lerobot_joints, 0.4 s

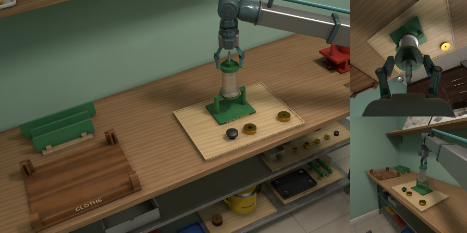R joints 32 105 224 226 0 -105 -92, 797 -464 228, 0 0 -100, -86 50 0, 70. Torso joints 613. Camera 1422 634 1035, -26 -73 -63, -91 41 -10
{"j1.pos": 31.9, "j2.pos": 104.8, "j3.pos": 223.7, "j4.pos": 226.1, "j5.pos": 0.2, "j6.pos": -104.9, "j7.pos": -91.7, "grip.pos": 73, "t1.pos": 613.1}

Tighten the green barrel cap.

{"j1.pos": 31.8, "j2.pos": 104.8, "j3.pos": 223.2, "j4.pos": 225.6, "j5.pos": -0.2, "j6.pos": -104.7, "j7.pos": -89.7, "grip.pos": 56, "t1.pos": 613.1}
